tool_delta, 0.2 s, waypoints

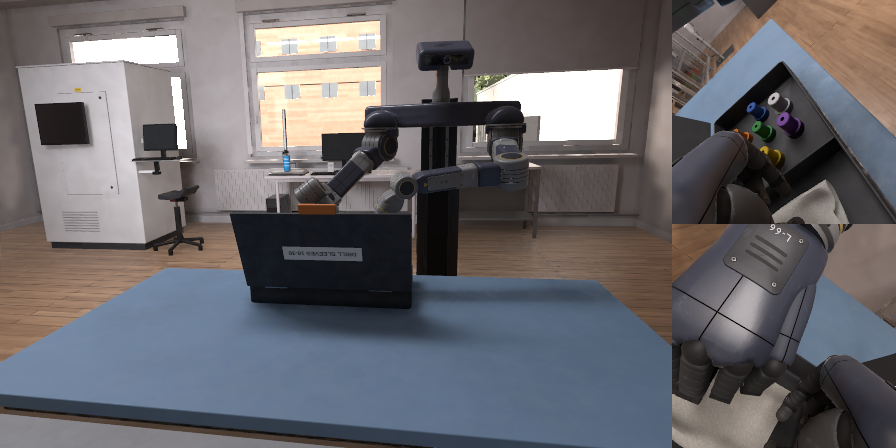R 47 373 1181, 2 100 8, 98 0 -19, 9, tips 15 30 124, 15 65 125, 6 43 74, -10 40 66, -21 39 60. L 75 373 1271, 0 100 -6, 99 -1 -16, 10, tips 15 -29 124, 15 -65 126, 6 -43 74, -10 -40 66, -21 -39 60. Base. Camera 470, -1 21 98, 100 3 0

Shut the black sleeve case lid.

R500500500500500500501t500500500i500500500m500500500r500500500l500500500 L500500500500500500501t500500500i500500500m500500500r500500500l499500500 B500500500
